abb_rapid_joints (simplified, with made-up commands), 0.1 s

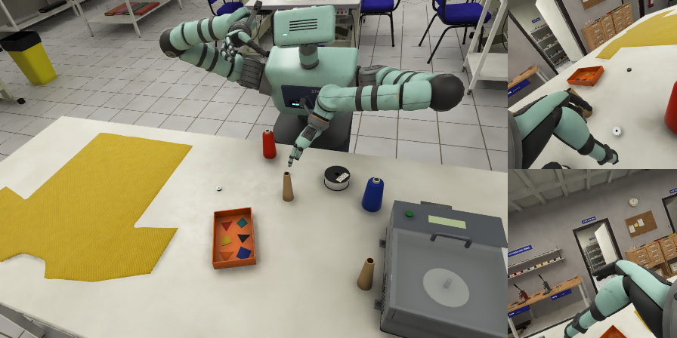R joints 149 83 -70 130 -143 86 -59, 483 -79 1240, 59 76 -27, 80 -54 26, 81, tips 13 -10 103, 18 89 104, 3 90 105. L joints 123 67 -83 138 -133 74 -97, 451 28 894, -7 -31 -95, -98 21 0, 52, tips 13 5 104, 13 -82 105, 5 -37 62. Torso joints 91. Camera 1198 223 1563, -67 -31 -68, -33 94 -11
T_ROB_R: MoveAbsJ [149.1,82.7,-69.8,130.2,-143.4,86.1,-59.1], v10, fine, tool0;
T_ROB_R: g_MoveTo 80.6;
T_ROB_R: Set_thumb [12.6,-10.3,103.3];
T_ROB_R: Set_index [17.8,89.0,104.3];
T_ROB_R: Set_middle [3.4,89.6,105.3];
T_ROB_L: MoveAbsJ [123.4,66.9,-83.1,138.3,-133.2,74.1,-96.8], v10, fine, tool0;
T_ROB_L: g_MoveTo 51.7;
T_ROB_L: Set_thumb [12.9,5.1,104.0];
T_ROB_L: Set_index [13.1,-81.8,104.5];
T_ROB_L: Set_middle [5.0,-36.6,62.5];
Set_torso [91.5];

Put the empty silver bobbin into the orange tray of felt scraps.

T_ROB_L: MoveAbsJ [121.2,64.6,-84.8,137.9,-137.9,73.9,-94.6], v150, fine, tool0;
T_ROB_L: g_MoveTo 34.0;
T_ROB_L: Set_thumb [12.9,-7.9,92.0];
T_ROB_L: Set_index [13.1,-68.8,91.5];
T_ROB_L: Set_middle [4.8,-36.1,63.2];
